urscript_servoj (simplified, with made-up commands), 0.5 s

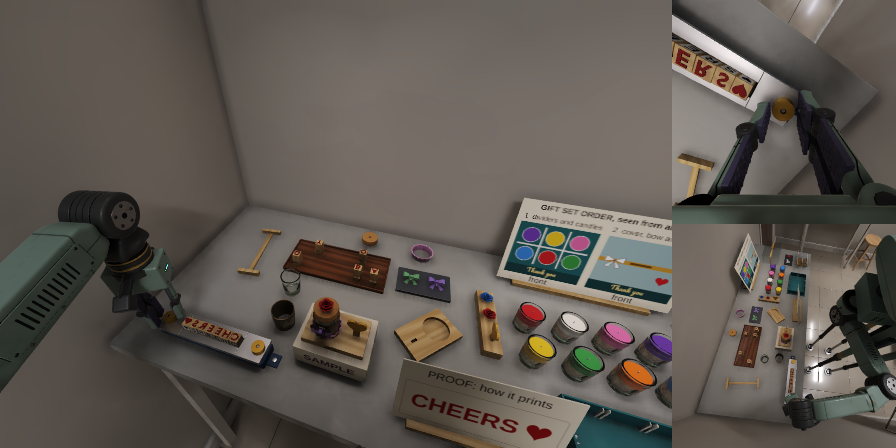R joints -117 93 80 102 85 99 162, 434 457 52, 1 0 -100, -54 84 0, 30. Torso joints 616. Base. Camera 237 28 538, 74 26 -62, 33 -94 0
servoj([-2.0352, 1.6204, 1.4010, 1.7794, 1.4833, 1.7214, 2.8188])
rq_move(191)
set_torso([0.616])
set_base([0.000, 0.000, 0.0000])

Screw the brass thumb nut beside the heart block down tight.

servoj([-2.0331, 1.6337, 1.4166, 1.7779, 1.4767, 1.7110, 2.1168])
set_torso([0.618])
set_base([0.000, 0.000, -0.0004])
